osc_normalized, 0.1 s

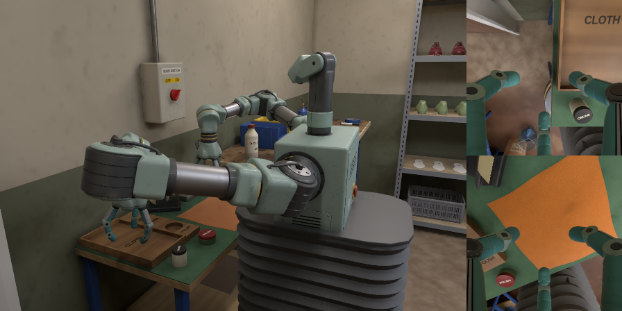R 455 -187 132, 0 0 -100, -89 -45 0, 72, tips 0 -44 146, 38 22 147, -38 22 147. L 470 248 120, 14 -1 -99, 44 -89 7, 71, tips 0 44 146, 38 -22 146, -38 -22 146. Base. Camera -142 917 571, 40 -88 -27, -91 -41 -1

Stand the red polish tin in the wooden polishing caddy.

[-0.052, 0.118, -0.038, 0.000, 0.000, 0.000, -0.02, 0.000, 0.000, 0.000, 0.000, 0.000, 0.000, 0.000, 0.000, 0.000, 0.000, 0.000, 0.000, 0.000, 0.000, 0.000, -0.01, 0.000, 0.000, 0.000, 0.000, 0.000, 0.000, 0.000, 0.000, 0.000, 0.000, 0.000, 0.000]
